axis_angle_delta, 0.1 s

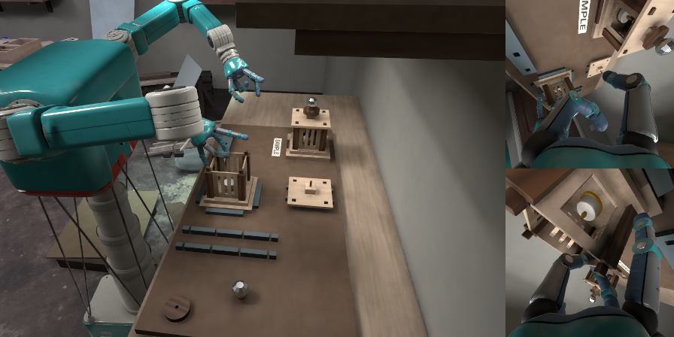R 410 -24 134, 69 -5 -73, 10 100 2, 0, tips 0 -6 123, 78 0 121, 0 6 123, -84 0 118. L 471 191 218, 46 -52 -72, 75 66 0, 54, tips 0 33 124, -17 0 79, 0 -33 124, -94 0 111. Camera 519 -827 671, -3 81 -59, 100 3 -1

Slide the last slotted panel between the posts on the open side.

right position: 0.0 0.0 -0.5; thumb: 0.0 1.1 -0.6; index: 0.0 0.0 0.0; middle: 0.0 -1.6 -1.0; ring: 0.0 0.0 0.0
left position: 0.0 0.0 0.0; gripper: 5.3; thumb: 0.0 0.0 0.0; index: 0.0 0.0 0.0; middle: 0.0 0.0 0.0; ring: -0.3 0.0 -0.3
